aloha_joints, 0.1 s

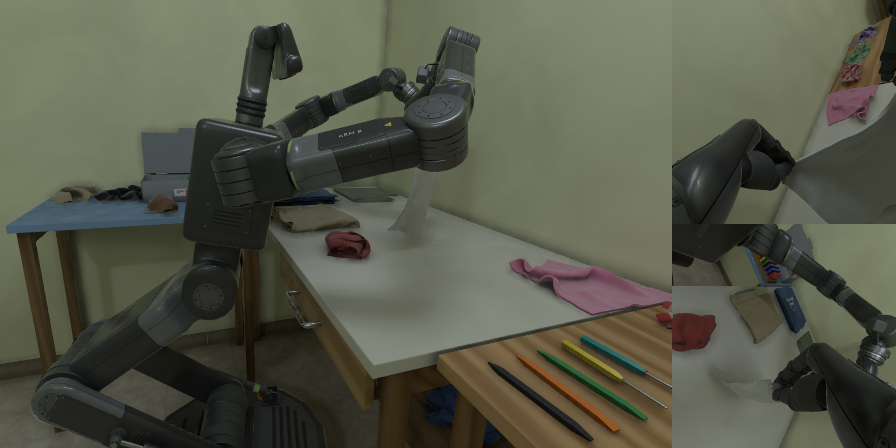R joints 114 19 -63 79 119 -86 -58, 483 22 1105, 29 18 -94, -52 86 0, 0, tips 16 40 126, 22 54 126, 6 52 127, -11 44 120, -27 49 109. L joints 135 51 -98 90 104 -56 10, 598 196 1107, 22 -15 -96, -82 51 -27, 0, tips 14 -46 123, 22 -49 125, 4 -47 124, -13 -47 122, -28 -49 110. Torso joints 171. Base. Camera 105 -900 1139, 17 95 -26, 99 -17 4
[2.348, 0.883, -1.706, 1.564, 1.808, -0.986, 0.183, 0.00, 0.014, -0.046, 0.123, 0.022, -0.049, 0.125, 0.004, -0.047, 0.124, -0.013, -0.047, 0.122, -0.028, -0.049, 0.110, 1.998, 0.340, -1.102, 1.371, 2.075, -1.508, -1.004, 0.00, 0.016, 0.040, 0.126, 0.022, 0.054, 0.126, 0.006, 0.052, 0.127, -0.011, 0.044, 0.120, -0.027, 0.049, 0.109, 0.171, 0.000, 0.000, 0.000]

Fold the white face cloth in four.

[2.287, 0.852, -1.652, 1.498, 1.894, -0.974, 0.017, 0.00, 0.019, -0.073, 0.108, 0.019, -0.031, 0.117, 0.005, -0.040, 0.120, -0.013, -0.047, 0.122, -0.027, -0.049, 0.110, 2.010, 0.343, -1.109, 1.399, 2.082, -1.508, -0.922, 0.00, 0.020, 0.077, 0.107, 0.019, 0.034, 0.117, 0.005, 0.038, 0.120, -0.011, 0.043, 0.120, -0.027, 0.049, 0.109, 0.171, 0.000, 0.000, 0.000]
